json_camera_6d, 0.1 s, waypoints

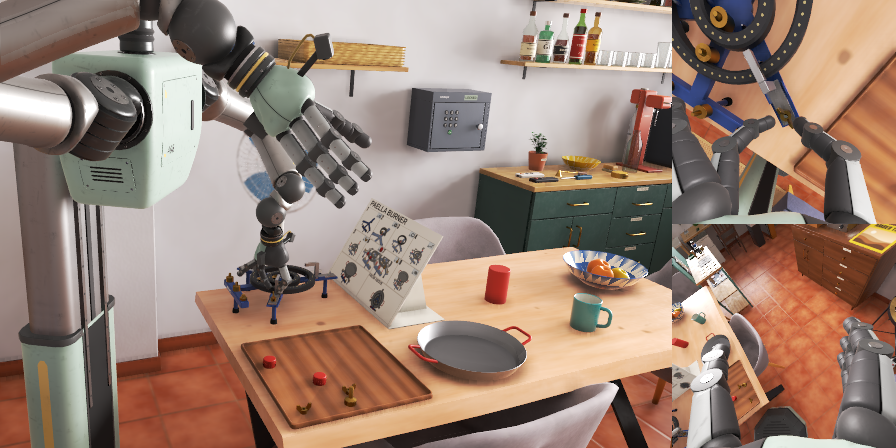R 22 -81 771, 76 62 20, -14 46 -87, 126, tips 0 -75 145, 23 74 147, 0 74 147, -23 74 147. L -170 170 1698, -2 86 52, 81 32 -50, 20, tips 0 20 145, 23 -103 129, 0 -18 146, -23 -103 129. Base. Camera 789, 6 -95 -29
{"right": {"position": [0.022, -0.081, 0.771], "rotation": [0.634, -0.636, -0.440, -0.142, 0.464, -0.874], "gripper": 0.126, "thumb": [0.000, -0.075, 0.145], "index": [0.023, 0.074, 0.147], "middle": [0.000, 0.074, 0.147], "ring": [-0.023, 0.074, 0.147]}, "left": {"position": [-0.170, 0.170, 1.698], "rotation": [0.589, -0.405, 0.699, 0.808, 0.319, -0.496], "gripper": 0.020, "thumb": [0.000, 0.020, 0.145], "index": [0.023, -0.103, 0.129], "middle": [0.000, -0.018, 0.146], "ring": [-0.023, -0.103, 0.129]}, "base": [0.000, 0.000, 0.000]}

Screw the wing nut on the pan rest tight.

{"right": {"position": [0.022, -0.081, 0.771], "rotation": [0.634, -0.636, -0.440, -0.142, 0.463, -0.875], "gripper": 0.126, "thumb": [0.000, -0.075, 0.145], "index": [0.023, 0.074, 0.147], "middle": [0.000, 0.074, 0.147], "ring": [-0.023, 0.074, 0.147]}, "left": {"position": [-0.170, 0.169, 1.698], "rotation": [0.161, -0.507, 0.847, 0.987, 0.100, -0.127], "gripper": 0.020, "thumb": [0.000, 0.020, 0.145], "index": [0.023, -0.102, 0.129], "middle": [0.000, -0.018, 0.146], "ring": [-0.023, -0.102, 0.129]}, "base": [0.000, 0.000, 0.000]}
